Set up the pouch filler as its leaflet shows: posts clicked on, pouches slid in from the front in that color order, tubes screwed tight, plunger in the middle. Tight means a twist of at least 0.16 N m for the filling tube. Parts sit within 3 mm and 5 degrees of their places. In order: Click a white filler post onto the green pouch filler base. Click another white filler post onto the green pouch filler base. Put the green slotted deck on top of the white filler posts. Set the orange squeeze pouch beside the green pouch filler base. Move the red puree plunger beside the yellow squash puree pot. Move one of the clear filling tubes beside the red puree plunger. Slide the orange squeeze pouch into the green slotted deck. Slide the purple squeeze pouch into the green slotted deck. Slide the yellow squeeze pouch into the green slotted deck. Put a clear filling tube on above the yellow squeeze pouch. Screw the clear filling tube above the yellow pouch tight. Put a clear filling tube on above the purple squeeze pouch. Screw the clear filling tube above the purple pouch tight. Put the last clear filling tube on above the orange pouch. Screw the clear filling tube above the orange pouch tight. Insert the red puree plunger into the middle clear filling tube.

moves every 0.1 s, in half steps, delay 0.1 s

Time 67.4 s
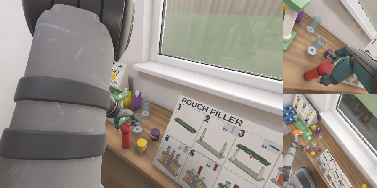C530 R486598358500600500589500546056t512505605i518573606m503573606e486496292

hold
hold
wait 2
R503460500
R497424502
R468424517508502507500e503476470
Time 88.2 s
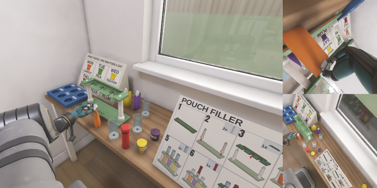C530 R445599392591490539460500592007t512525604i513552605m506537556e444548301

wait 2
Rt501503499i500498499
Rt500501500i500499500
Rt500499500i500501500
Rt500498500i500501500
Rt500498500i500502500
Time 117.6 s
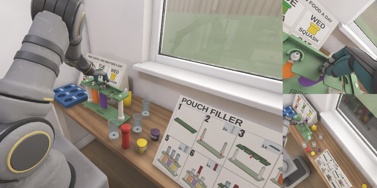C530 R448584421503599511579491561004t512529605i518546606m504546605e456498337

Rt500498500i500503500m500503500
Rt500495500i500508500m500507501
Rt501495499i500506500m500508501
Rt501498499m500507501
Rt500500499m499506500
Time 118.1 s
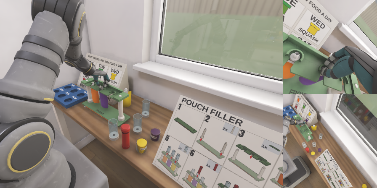C530 R449584421503599511579491561017t513524605i518553606m504554605e456498337

Rm499500500
Rt500501500m500497500
hold
hold
Rm500499500
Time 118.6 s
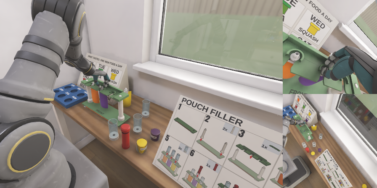C530 R449584421503599511579491561016t513525604i518554606m504554605e456498337

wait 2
R503458500499486498500t500495500i499504500m500504500
R506422505498468497500m500505500
R523414528495444496500m500504500
R544436555492424496500t500499500m500501500
R564464582491412494500
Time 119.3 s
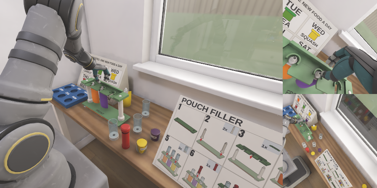C530 R450573423502600509565492575024t513521604i517557606m504558606e459494331

R578484594492406496500e599566526
R587500590493406498500e615598534
R592516573493406498500e618624534
R594538539494406499500e612636519
R592560506496408501500
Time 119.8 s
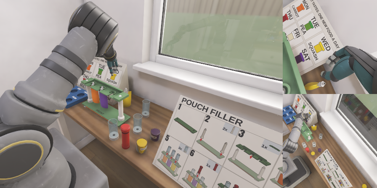C530 R465572440502600502504498600024t513521604i517557606m504558605e480513337

R580578480497418502500
R563584470500434503500
R539564476500456503500
hold
R506512495500492500500
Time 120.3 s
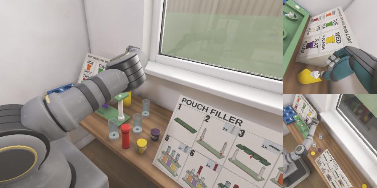C530 R479586437500600500457500590024t513521604i517557606m504558605e491532337

hold
hold
hold
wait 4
R499516498
R499532498
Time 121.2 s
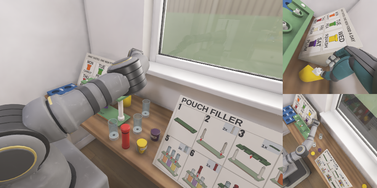C530 R479587437500600500456500590024t513521604i517557606m504558605e491532337

R499540498500498500500
R500534500
R502522499
hold
hold
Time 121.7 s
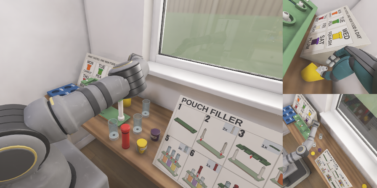C530 R479594437500600500455500589024t513521604i517557606m504558605e491535337

hold
hold
Rt500505500i500493500m500495500
hold
Rt500505500i500493500m500494500
Rt500505500i500492499m500494500
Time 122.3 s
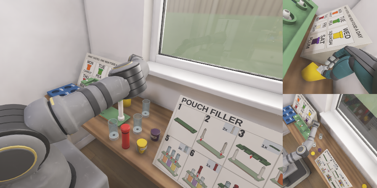C530 R479594437500600500455500589014t513526605i517551606m504553606e492535337

Rt500504500i500493499m500494500
Rt500504500i500493500m500494500
Ri500495500m500494500
Rt500501499i500498499m500498499
Rt500506498i500496498
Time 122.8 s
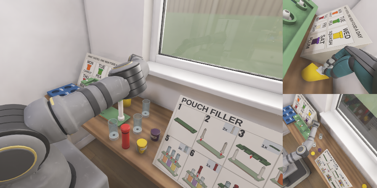C530 R479594437500600500455500589004t513528605i518544606m504545606e492535337

Ri500497498
R500476500t501508498m500498499
R500434500t502508498
R500392500
R502368499e488448494
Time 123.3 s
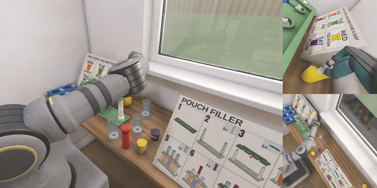C530 R479586437500600500455500589002t512529605i518542605m503545605e491531337

R500356497e483450498
R500354497
R497354492500504500500
R489356486500512500500
R480368473500524500500t502508498i500498499
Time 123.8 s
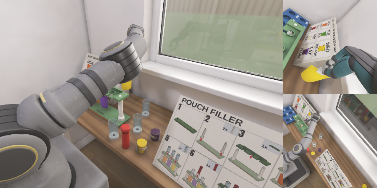C530 R478556436500600500457500590002t512529605i518542605m503545605e487520336

R469392458500534500500
R462422449500542500500e495418434
R460450443500548500500
R458470441500550500500
R458484441498550501500
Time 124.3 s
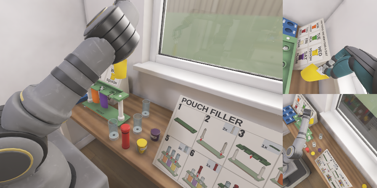C530 R471540427501600501485499599001t512530604i518541605m503545605e484503323

R457492442498550501500
R460498443498550501500
R460500443498550501500
R460504443498550501500e427444450
R458510441500550500500e421452454
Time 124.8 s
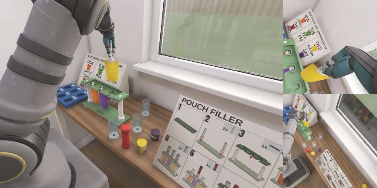C530 R462539415500600500521500598001t512530604i518541605m503545605e471488311

R460518440500550500500e415458456
R463534440500548500500e408466461
R466554441498548501500
R474582445498542501500
R486608455500532500500
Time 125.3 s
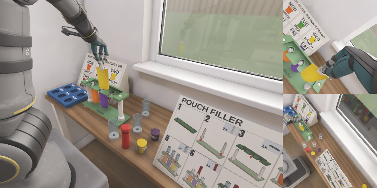C530 R454548403500600500553500585001t512530604i518541605m503545605e454481303

R499626466500520500500
R509638478
R511640484e560526563
R512638489e558534571
R508612491t503508498i499500500e546532561
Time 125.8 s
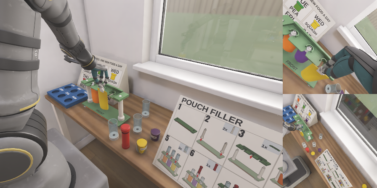C530 R455575398500600500560500580001t512530604i518540605m503545605e461485312

R504568495
hold
hold
R502500499
Rt501506498i500497498
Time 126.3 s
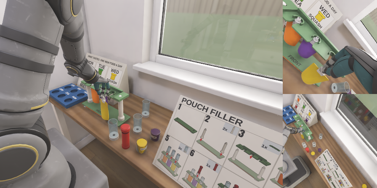C530 R455584397500600500560500580001t514531604i517542606m503546605e464488317

R503500500
R506500505502494499500
R510500513503486500500
R512500516504480499500
R513498518506480501500
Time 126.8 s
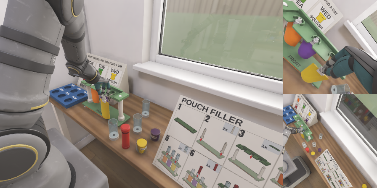C530 R456584399500600501555499584000t513530605i517541605m503545605e464488317

R515500516i500499500
R515500516503492500500
R512498513
R509496508
R506494505
